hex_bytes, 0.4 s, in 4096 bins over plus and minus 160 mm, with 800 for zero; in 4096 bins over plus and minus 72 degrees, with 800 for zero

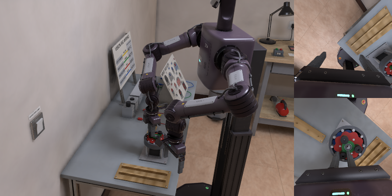R 53 933 1356, 1 100 0, 45 -1 -89, 22. L 145 898 1075, 1 100 1, -47 0 88, 109. Base. Camera 1069, 1 47 88, 100 -3 0

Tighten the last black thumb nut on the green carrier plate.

81281C8007FC8077FAAA4800800800800800800032800800800
